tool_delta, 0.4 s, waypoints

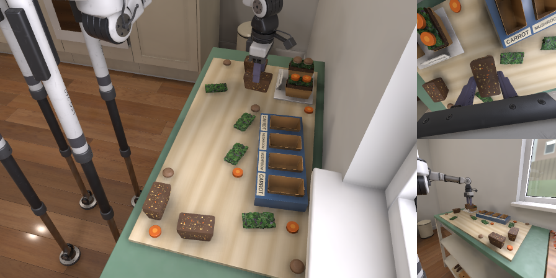R 157 595 875, 0 100 1, -37 1 -93, 45. Base. Camera 1545, 0 71 70, 100 0 0

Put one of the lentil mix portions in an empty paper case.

R613585520500500475498 B500500500
